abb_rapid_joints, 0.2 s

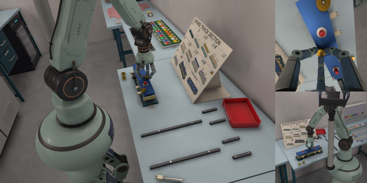R joints -32 20 125 -5 31 -92, 321 210 89, -1 0 -100, -63 78 0, 19, tips 0 -18 146, 14 10 146, -15 9 146. Torso joints 308. Base. Camera 179 -619 677, 7 77 -63, 97 -20 -13
MoveAbsJ [-32.4,20.3,125.2,-5.3,30.6,-91.8], vmax, fine, tool0;
g_MoveTo 18.7;
Set_thumb [0.0,-17.6,145.9];
Set_index [13.9,10.0,145.7];
Set_middle [-15.1,8.6,145.9];
Set_torso [308.0];
Set_base [0.0,0.0,0.0];

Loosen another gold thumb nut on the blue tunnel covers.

MoveAbsJ [-32.5,20.2,125.4,-5.9,30.5,-119.3], vmax, fine, tool0;
g_MoveTo 3.9;
Set_thumb [0.0,-2.6,138.9];
Set_index [-2.2,-3.8,134.7];
Set_middle [4.3,-2.6,134.1];
Set_base [-0.2,0.0,0.0];
